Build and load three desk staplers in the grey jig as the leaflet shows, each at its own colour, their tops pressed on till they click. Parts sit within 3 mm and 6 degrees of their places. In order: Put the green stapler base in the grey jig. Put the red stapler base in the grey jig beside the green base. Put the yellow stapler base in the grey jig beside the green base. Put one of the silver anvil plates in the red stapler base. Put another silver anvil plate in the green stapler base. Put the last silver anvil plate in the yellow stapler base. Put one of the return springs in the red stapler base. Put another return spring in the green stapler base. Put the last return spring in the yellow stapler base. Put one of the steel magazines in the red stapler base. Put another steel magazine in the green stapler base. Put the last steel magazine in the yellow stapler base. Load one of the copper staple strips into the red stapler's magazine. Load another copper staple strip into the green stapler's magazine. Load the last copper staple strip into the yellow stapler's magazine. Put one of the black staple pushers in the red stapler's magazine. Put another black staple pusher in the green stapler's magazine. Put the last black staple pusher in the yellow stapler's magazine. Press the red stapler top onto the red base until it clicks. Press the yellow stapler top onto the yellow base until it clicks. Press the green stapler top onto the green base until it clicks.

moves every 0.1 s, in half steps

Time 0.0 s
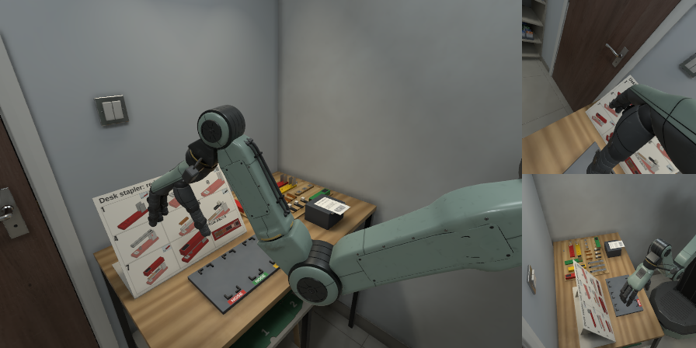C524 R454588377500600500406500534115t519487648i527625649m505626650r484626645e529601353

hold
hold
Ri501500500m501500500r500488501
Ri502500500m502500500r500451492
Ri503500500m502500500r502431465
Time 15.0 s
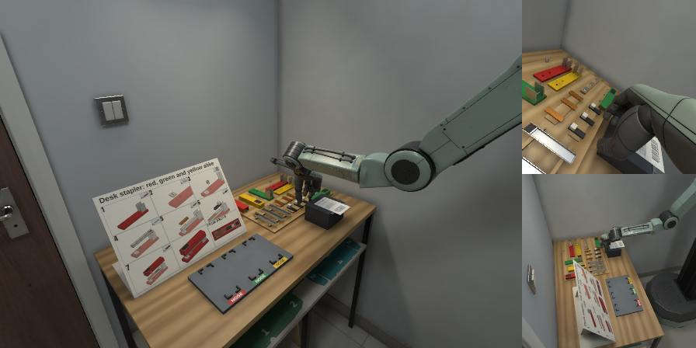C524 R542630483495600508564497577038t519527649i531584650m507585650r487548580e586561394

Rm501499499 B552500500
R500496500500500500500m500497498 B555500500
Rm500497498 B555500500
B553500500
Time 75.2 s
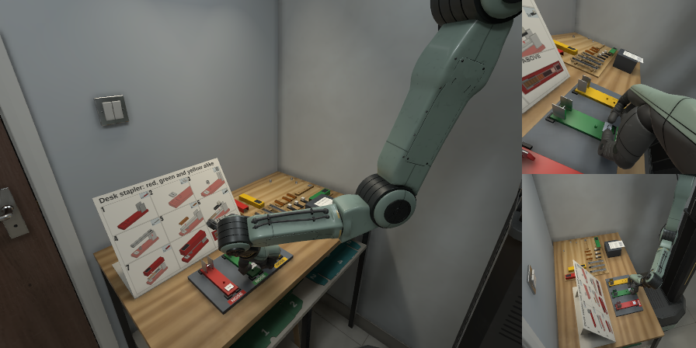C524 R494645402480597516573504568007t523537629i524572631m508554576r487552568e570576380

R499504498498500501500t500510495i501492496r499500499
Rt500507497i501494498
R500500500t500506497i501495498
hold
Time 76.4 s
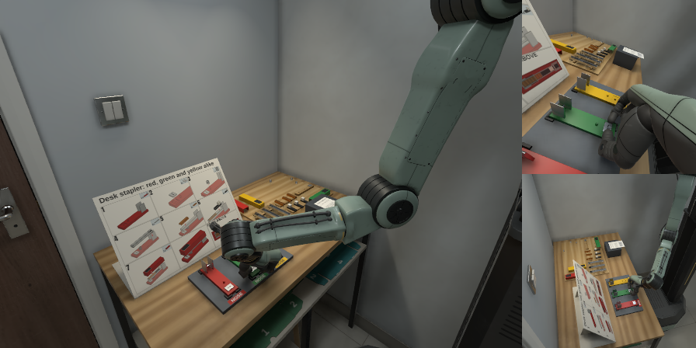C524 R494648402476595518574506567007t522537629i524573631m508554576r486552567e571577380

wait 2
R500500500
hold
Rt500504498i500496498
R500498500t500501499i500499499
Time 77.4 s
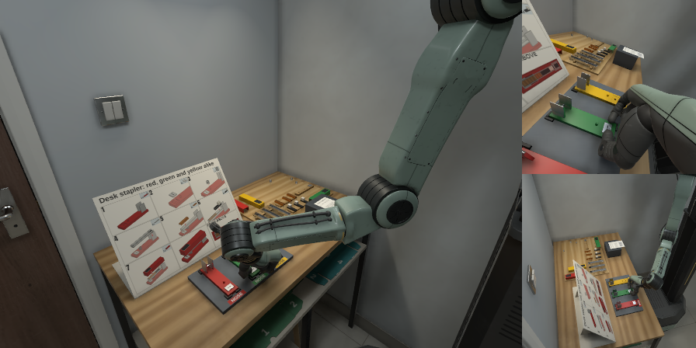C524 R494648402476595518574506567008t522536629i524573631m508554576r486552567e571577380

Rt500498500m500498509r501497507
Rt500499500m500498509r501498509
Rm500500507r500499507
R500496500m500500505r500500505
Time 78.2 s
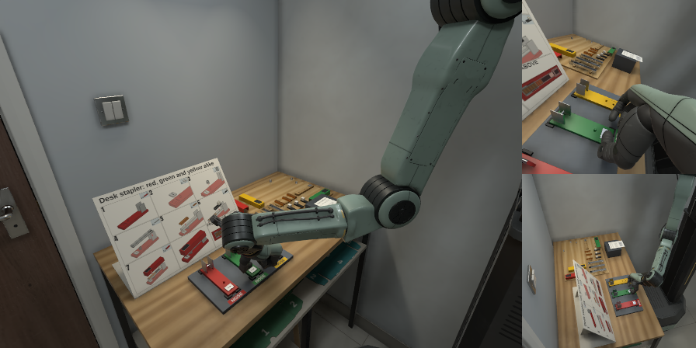C524 R495642404476595518574506567011t522534629i523578631m508552589r487549579e574577381

R542468588499500498500
R551474604
R553482612501500497500r500500501
R554486614501500497500
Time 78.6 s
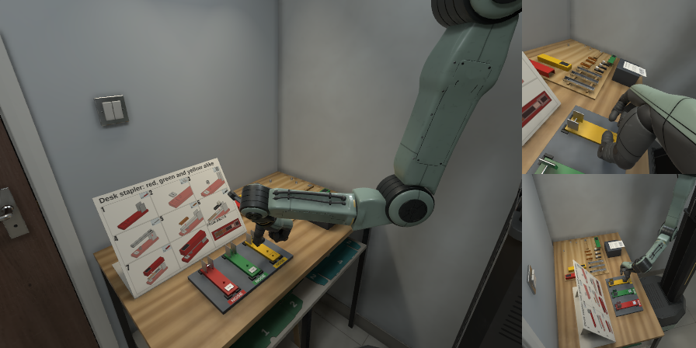C524 R505636426477596516574506567011t522534629i523578631m508552589r487549579e584579385

R554488614501500497500
R554490614501502497500
R554492614500502496500
R552494615
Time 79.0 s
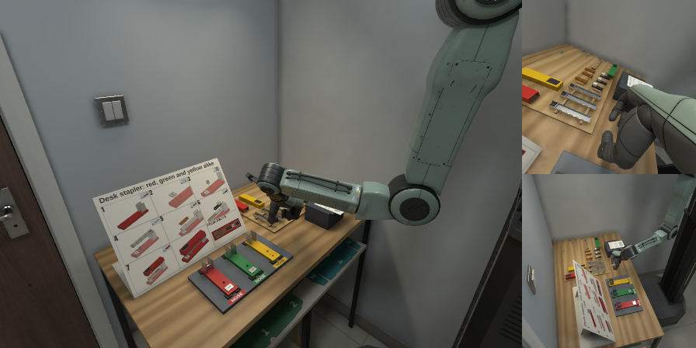C524 R517634451480597514574506567011t522534629i523578631m508552589r487549580e589579387

R552494615501500497500
R553496617
R553498617504500498500
R554500614
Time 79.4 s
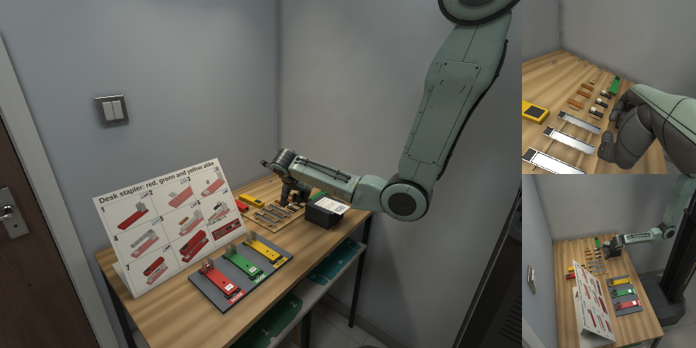C524 R527633473480597513574505567011t522534629i523578631m508552589r487549580e587579391

R554500614504500498500
R554502614
R552504615506500499500
R552506615
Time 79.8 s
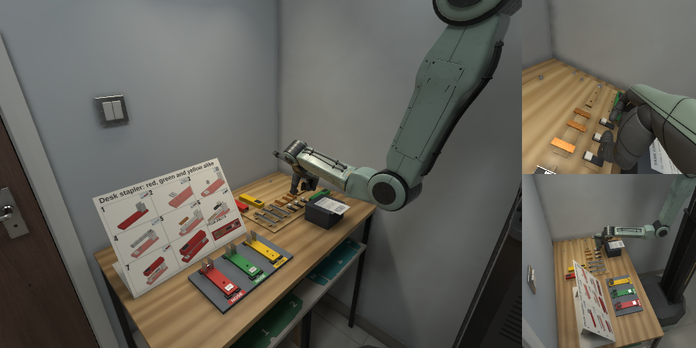C524 R541634501481597515573504568011t522534629i523578631m508552589r487549580e584578400

R552508615
R553512617504502500500
R552516615
R552520611504500500500
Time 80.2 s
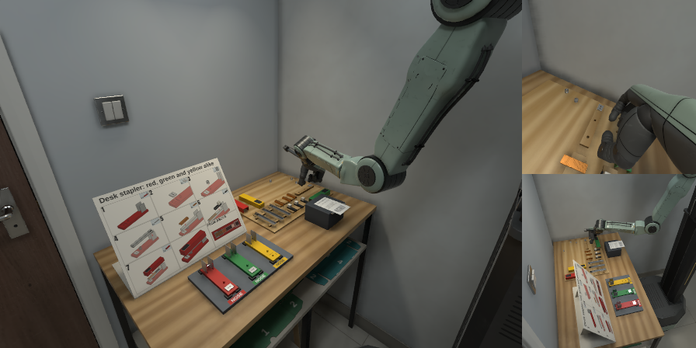C524 R552636526481597516574503568011t522534629i523578631m508552589r487549580e580573416

R543526593
R532532569
R517532541
R506528515
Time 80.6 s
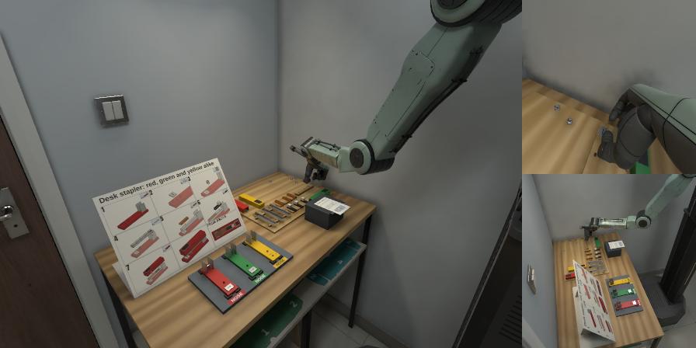C524 R560642541481597517573502568011t522535629i523578631m508552589r487549580e579568429

R499516503
hold
hold
hold
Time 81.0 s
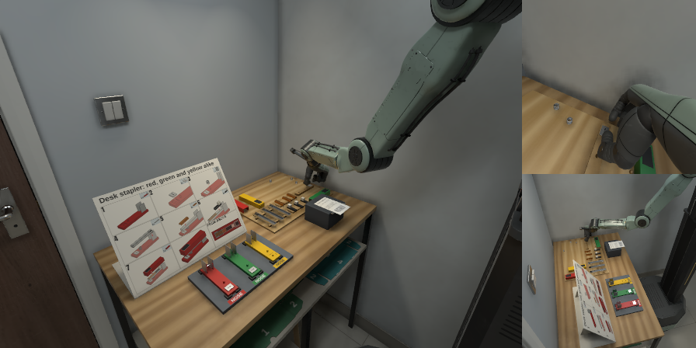C524 R560645542481597518574502568011t522535629i523578631m508552589r487549580e579567430

R498510501
R498520501
R500522500500502500500
R500516500
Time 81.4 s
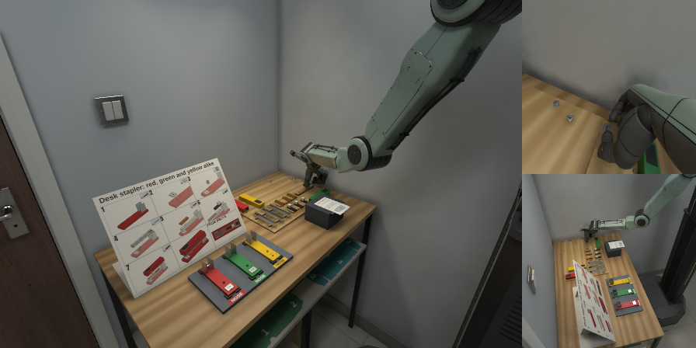C524 R560648542481597518574502567011t522535629i523578631m508552589r487549580e578566432

R500512500
R500508500
R499508498
Rt500501500
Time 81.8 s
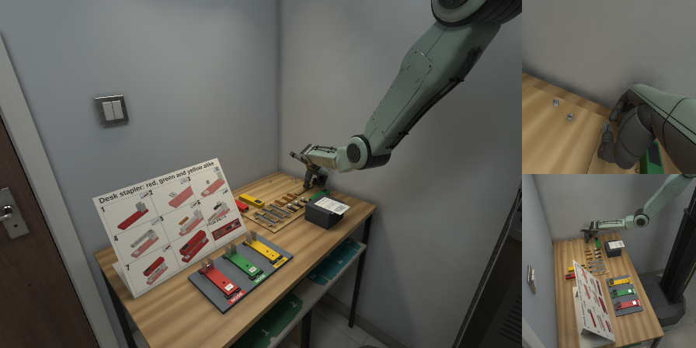C524 R560649542481596518574502567011t522535629i523578630m508552589r487549580e578566432

hold
hold
Rt500503500i500497500
Rt500504500i500495500
hold
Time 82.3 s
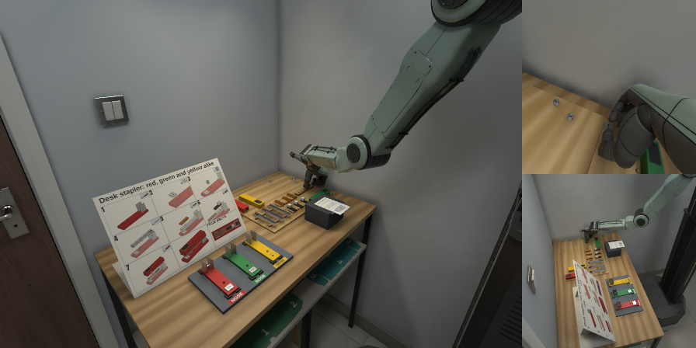C524 R559650542481596518574502567007t522537628i524574630m508552589r487549580e578566432

Rt500498501i500496501
Rt500498500i500500501
Rt501502499i501497499m500500499r500500498
Rt501506497i501495497m500500496r500500496
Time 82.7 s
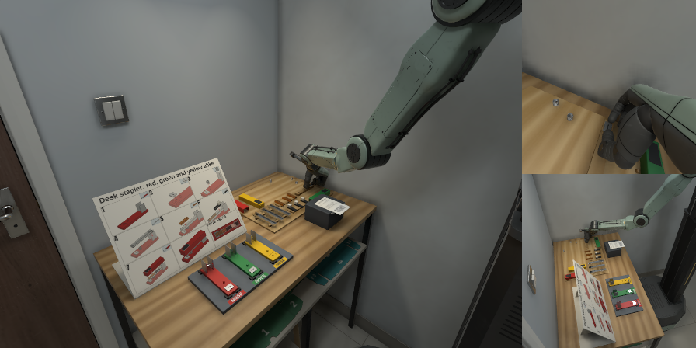C524 R560650542481596518574502567007t523537628i524573630m508552588r487549579e578566432

R499506498t501509497i501493497
Rm500500496r500500496
Rt500509497i501491497m500500496r500500497
Ri502491496m500500496r500500497
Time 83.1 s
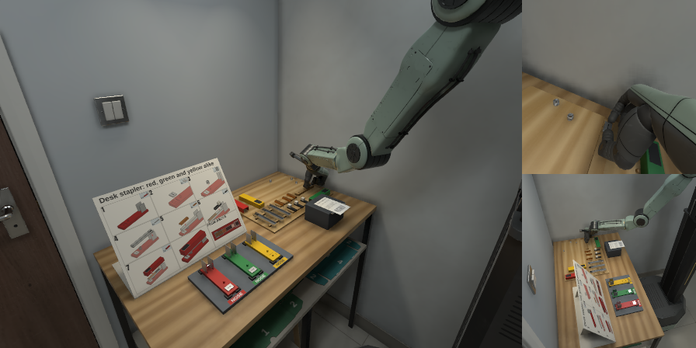C524 R560649543481596518574502567006t522537628i524573630m508552583r487549574e578566432

Rm500500496r500501497
hold
R499496498m500500496r500501497
R501478497
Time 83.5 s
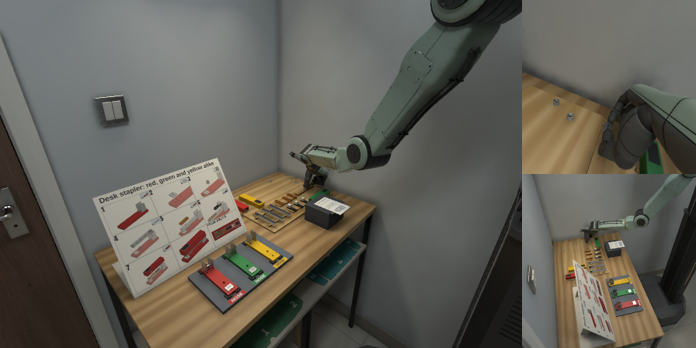C524 R559649542481597518574502567006t522537629i525573630m508552578r487550570e578566432

R494458489t501508497i501493497m500501497r500501497
R486442469t500505498i500495498
R474444442i500496498m500502499r500501498
R461456414i500495498
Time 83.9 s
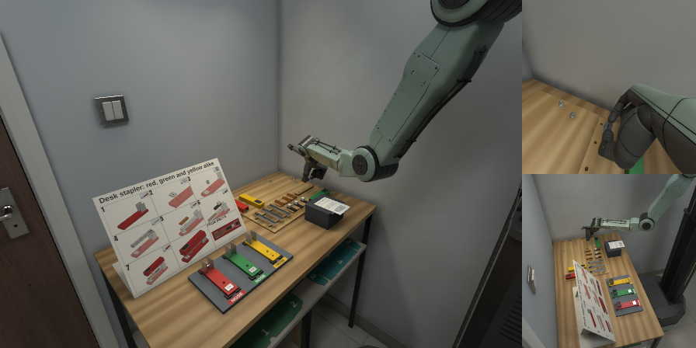C524 R555637533481596518574502567007t522537629i524573631m508554576r487551568e580571423

R454470396t501506497i501494497
R451480390t501507497i501493497
R450488388498498501500t501508496i501492496
R452494388t501509496i502491496
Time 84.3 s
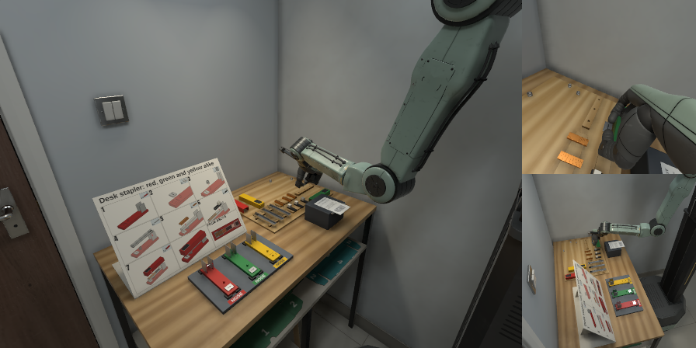C524 R545633509481596518574501567007t522537629i524573631m508555576r487551567e583577405

R452498388
R451500386t501510496i502490496
R453502387496500502500
R453506387
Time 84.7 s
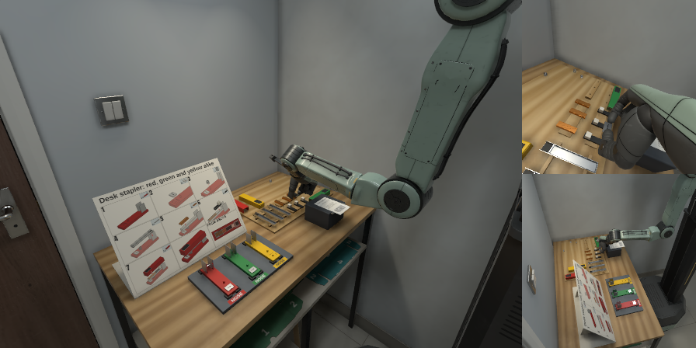C524 R535632484481596518574502567007t522537629i524572631m508555576r487551567e587579392

R453508387
R453508387
R455510386496498502500
R455514386
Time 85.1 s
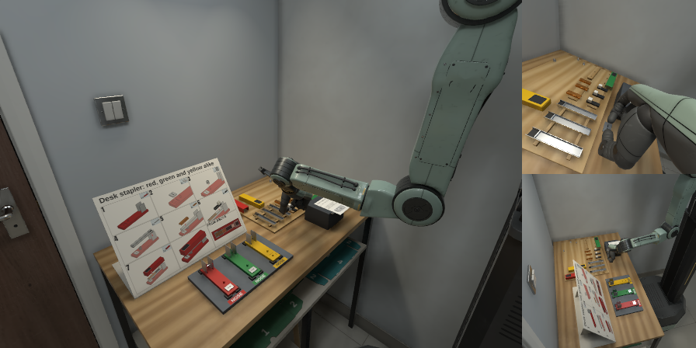C524 R525634459480596518574503568007t522537629i524572631m508555576r487551567e592580386

R455516386
R455518386
R458520387
R458522387
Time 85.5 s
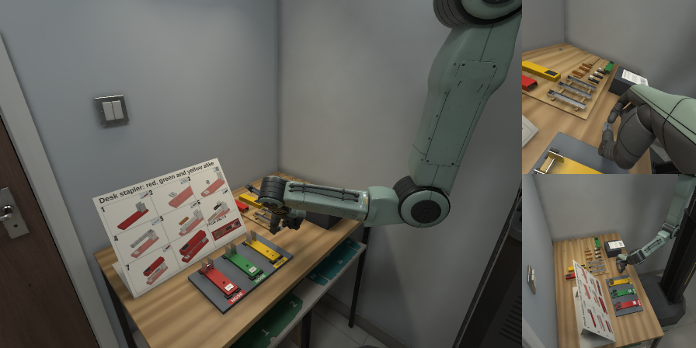C524 R516638435480596518574503568007t522537629i524572631m508555576r487551567e592580385

R463524397496498500500
R469526417
R478528441
R488528468496500502500
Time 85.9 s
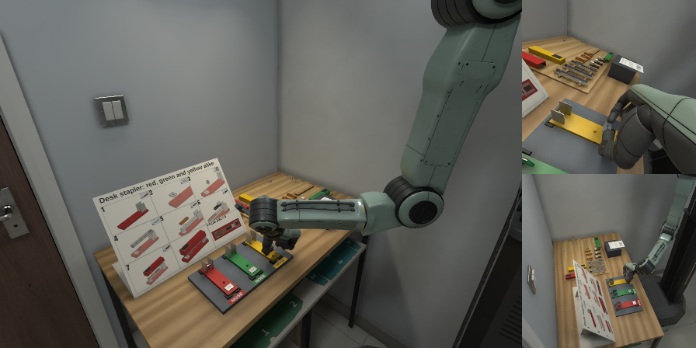C524 R510644419480596517573503568007t522537629i524572631m508555576r487551567e588579384

R496520488
R500510496t501509496i501492495
Rt501506498i501494497
Rt501505498i501495497
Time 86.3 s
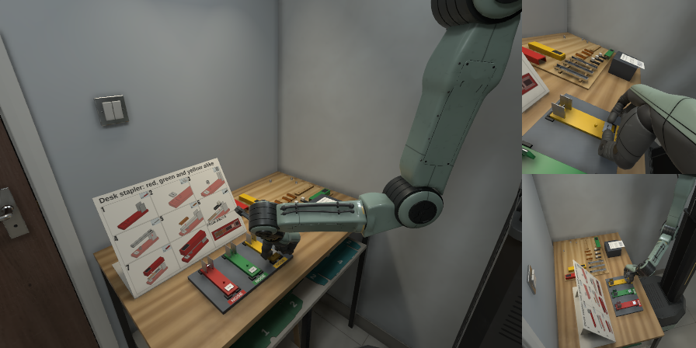C524 R510646418479596516573505568007t522537629i524572631m508555576r487551567e587579384

hold
R500500500503502501500i500496498
R500504500506504503500
R500506500509504504500
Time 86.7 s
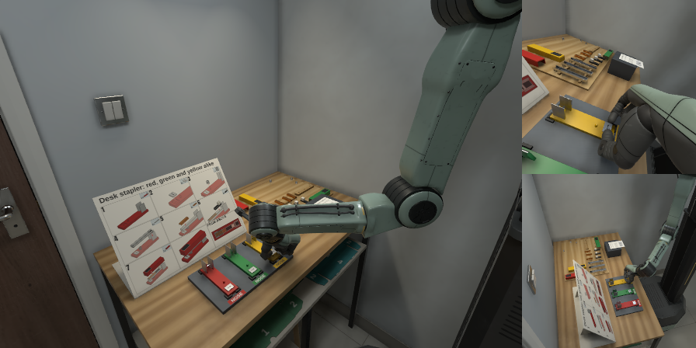C524 R509646418478596519574504567007t523537629i524572631m508555576r487551567e587579384

R502506499
R500504500
R500506500
R500506500
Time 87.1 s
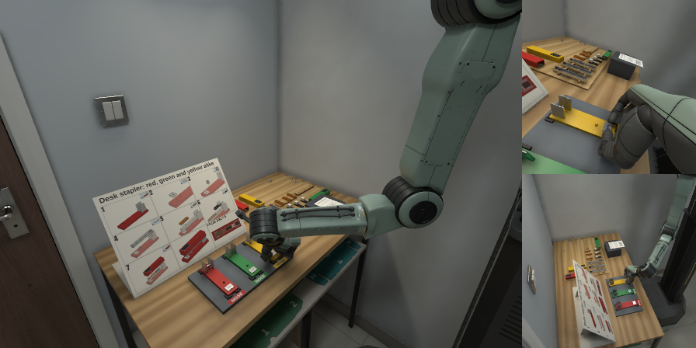C524 R509647418477595521575503567007t523537629i524572631m508555576r487551567e587579384

R500506500
R500504500
hold
hold
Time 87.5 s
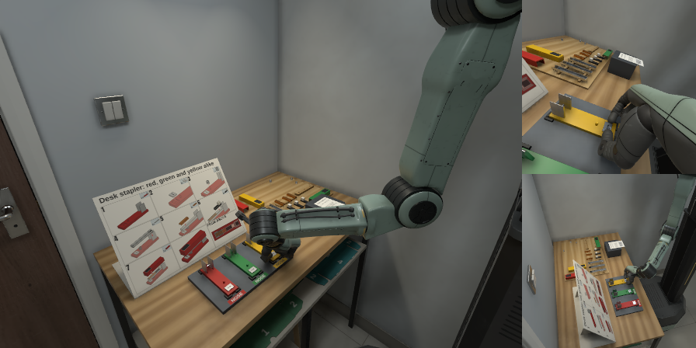C524 R509648418477595521575503567007t523537629i524572631m508555576r487551567e587579384

Rt500504498i501497498
R500498500t500501499i500499499
Rt500499500i500501500
hold
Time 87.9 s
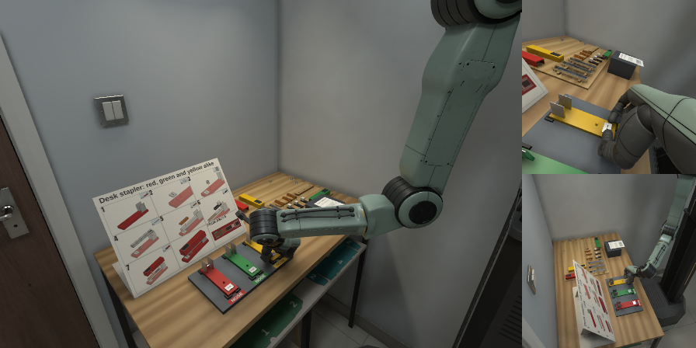C524 R509648418477595521575503567008t523536629i524573631m508555576r487551567e587579384

Rt500498500i500501500
Rt500497500i499505500m500499506r500498505
Rt500499500m500499507r500499506
Rm500500507r500499507
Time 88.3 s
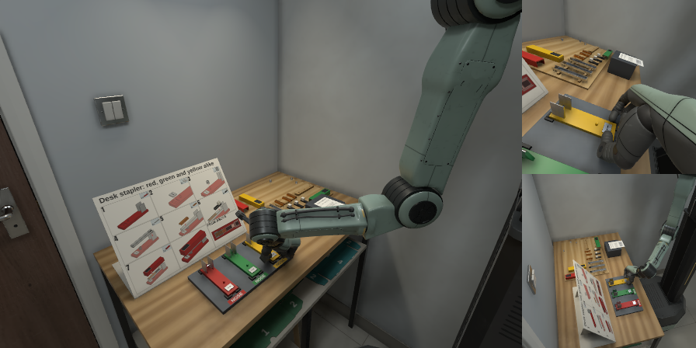C524 R509648418477595521575503567012t523534629i523577631m508553581r487550571e587579384

R500496500m500500507r500499507
R500486500m500499506
R500474500r500499504
R500472500m500499502
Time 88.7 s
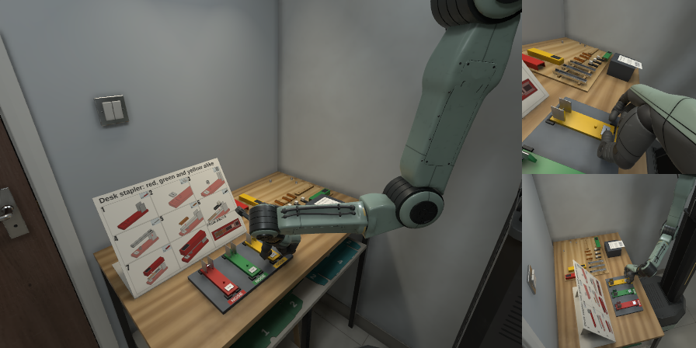C524 R509644418477595521575503567011t523535629i523578631m508553588r487548579e587579384

R500478500
R500488500
hold
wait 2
Rt500497505i499505507
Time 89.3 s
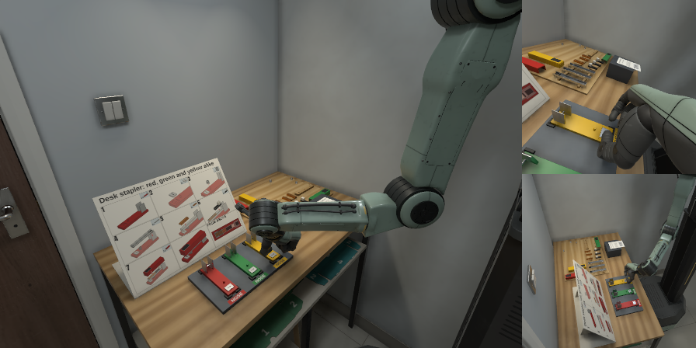C524 R509642418477595521575503567011t523535629i523578631m508552589r487548580e588579384

Rt500485516i497519517
Rt500471519i497535517
Rt499463513i498534509
Rt499470503i500524500
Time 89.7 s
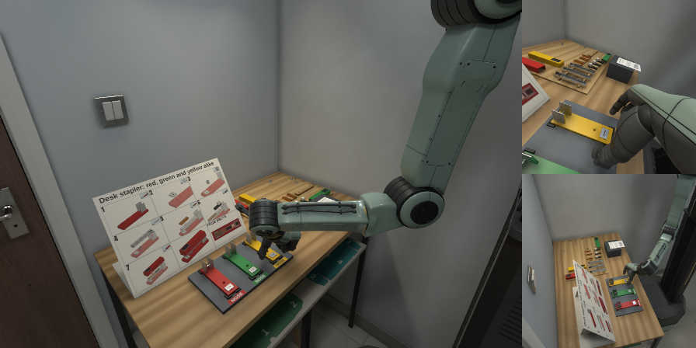C524 R509642418477595521575503567060t522504650i519615650m508552589r487548580e588579384

Rt497484498
Rt498493498
Ri500503499
hold
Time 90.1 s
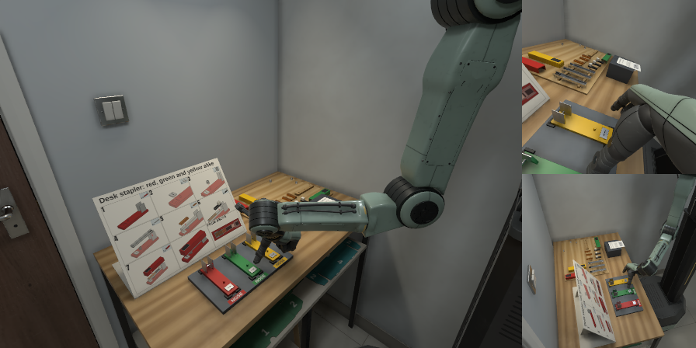C524 R509642418477595521575503567080t520488648i520622649m508552589r487548580e588579384

R501498502t500502501i500498501
R500486518500498500500t500505501i500493501
R501472540499494498500t500509501i500490501
R501464574498488496500t500510501i500490500
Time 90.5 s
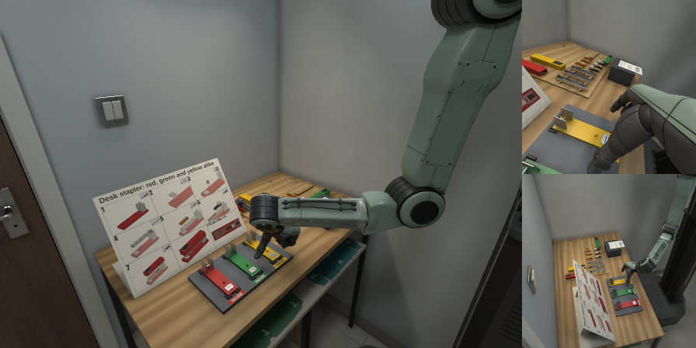C524 R509639422478595520573503568073t520492648i520615650m508552589r487548580e588579384

R502462601498482496500t500509500i500491499
R501462613497478495500i500491500
R503464616497476495500t499503498i499490500
R501466617499474494500t499503498i499490500
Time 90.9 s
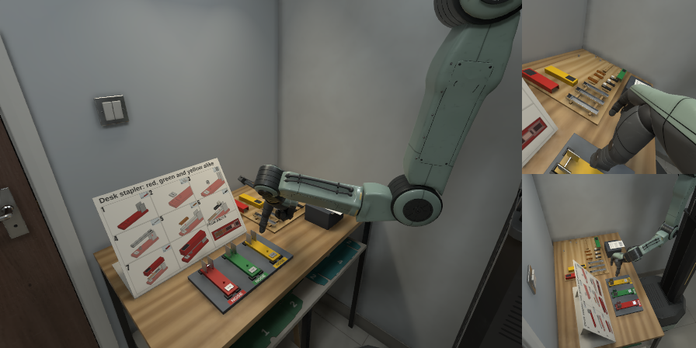C524 R510631445478597513562503579056t520502649i520603650m508552589r487548580e589579386

R501468617499472494500t500507500i500489500
R499470618499472494500t500509500i500490500
R499470618501472493500t500510500i500489500
R499472618501470493500t500511500i501489500
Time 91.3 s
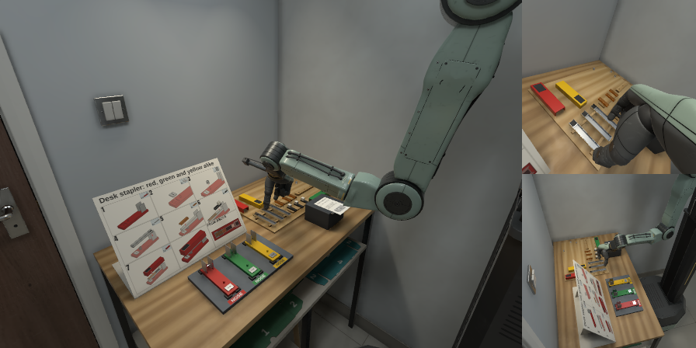C524 R510624471481598506543503590040t519512649i519589650m508552589r487548580e583579392

R501472617501470493500t500511500i501489500
R501474617502470492500t500511500i501495500
R499474618502470492500t500511500i500496500
R499476618502470492500t500511500i500498500
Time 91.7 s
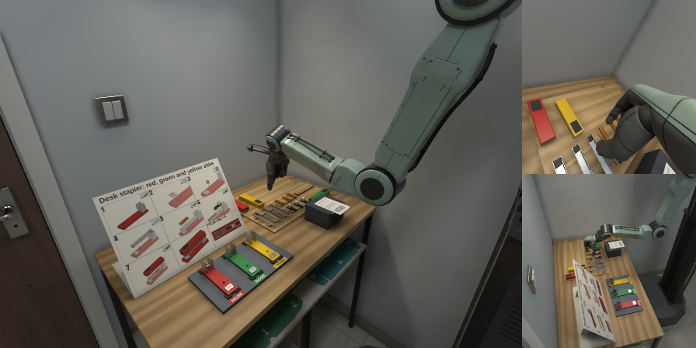C524 R510618496487599502522501598021t519525649i520579650m508552589r487548580e575576404

R499476618502470492500t501500500
R499476618501472493500t501503499i501494499m500500499r500500499
R498476619502472492500t500501500i500499500m499500501r500500501
R498480619503472494500t500505500i500501500r500500501
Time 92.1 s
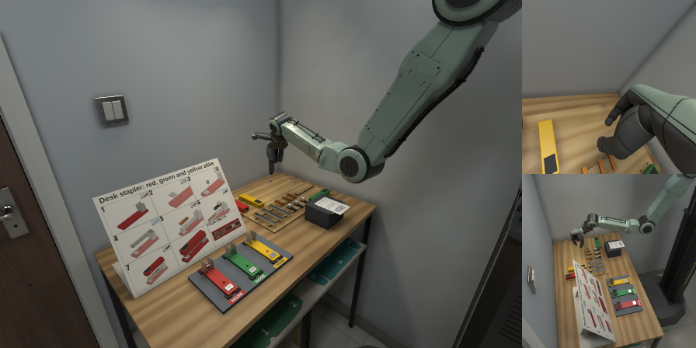C524 R510613522493600500500500600014t520530648i521575650m508552589r487548579e568568422

R498482616503474494500t499504500
R499482609503476494500t500504499i500497499m500500499r500500499
R498486603504478495500t500509498i501490498m500500496r500500496
R499490591503482496500t500501500i500502500m501500500r500500499
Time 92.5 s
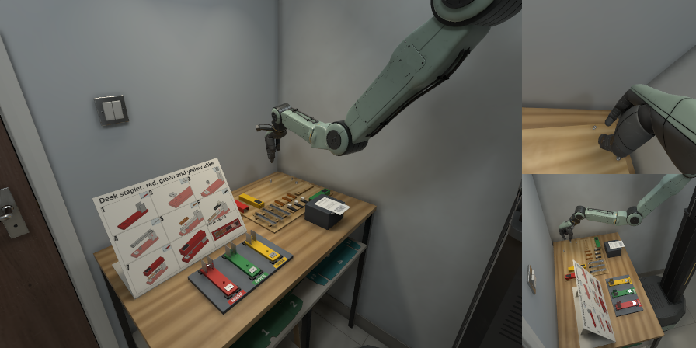C524 R510610543498600500483500599009t520535648i521575649m508552589r487548580e563555442

R500494577504486498500i499505501m500500501r500500501
R499500562504490498500
R497508542502494499500t500498501
R496508522
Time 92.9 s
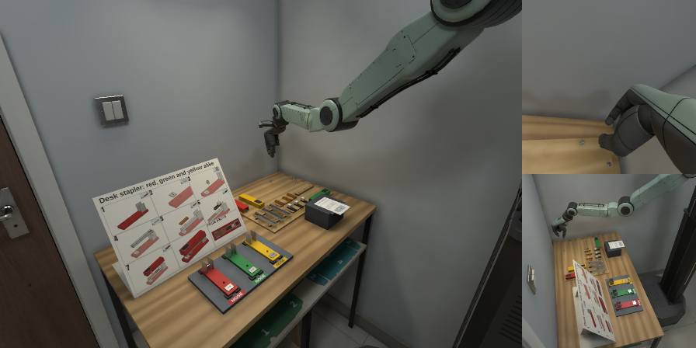C524 R511610559500600501473499596010t520535648i521577650m508552589r487548580e561542455

hold
hold
R499502498
hold
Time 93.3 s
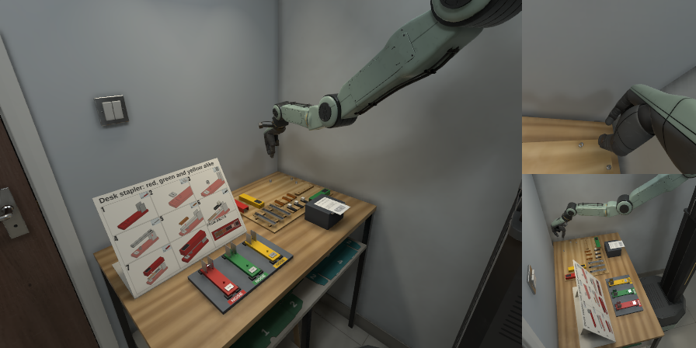C524 R510611561500600501473499596011t519534649i521577650m508552589r487548580e560540456

hold
R500502500
R500512500e502514499
R500526500e502530499
